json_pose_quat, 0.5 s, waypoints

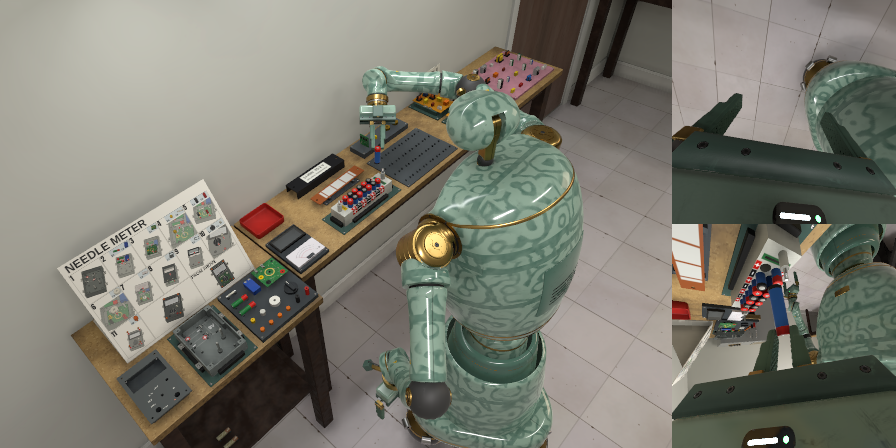R 540 -79 975, -53 59 -61, -72 -69 -4, 17. L 109 341 497, 0 0 -100, 1 -100 0, 110. Base. Camera -347 895 1983, 53 -46 -71, -71 -70 -7
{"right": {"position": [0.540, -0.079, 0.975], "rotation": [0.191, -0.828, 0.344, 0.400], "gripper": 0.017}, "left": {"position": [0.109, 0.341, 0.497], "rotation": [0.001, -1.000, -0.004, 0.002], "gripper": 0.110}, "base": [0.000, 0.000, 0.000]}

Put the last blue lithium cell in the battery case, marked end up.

{"right": {"position": [0.539, -0.050, 0.948], "rotation": [0.209, -0.783, 0.369, 0.455], "gripper": 0.011}}
